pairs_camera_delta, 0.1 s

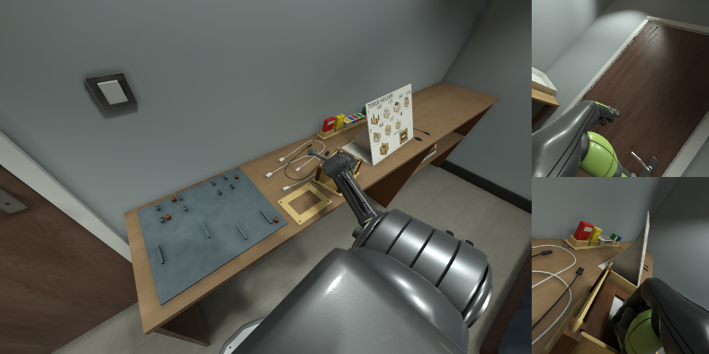R 313 -33 819, 16 44 88, 64 -73 25, 0, tips 21 44 81, 17 48 125, 6 44 74, -10 40 66, -22 38 60. L -486 301 46, -24 -69 68, 92 7 39, 96, tips 15 12 123, 21 -106 124, 4 -106 125, -13 -107 122, -28 -104 102. Base. Head -40 45. Camera 633, 0 -70 -71

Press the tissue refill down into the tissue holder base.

R: position x=+0 y=+2 z=+1 rotation rx=-0.2 ry=+0.0 rz=+0.0 thumb thumb_x=+0 thumb_y=+0 thumb_z=+0 index index_x=+0 index_y=+1 index_z=+0 middle middle_x=+0 middle_y=+0 middle_z=+0 ring ring_x=+1 ring_y=+0 ring_z=+0 little little_x=+0 little_y=+0 little_z=+0 | L: position x=+0 y=+0 z=+0 rotation rx=+0.0 ry=+0.0 rz=+0.0 | base forward=+0 left=+0 turn_left=+0.0 | head pan=+0.1 tilt=+0.0
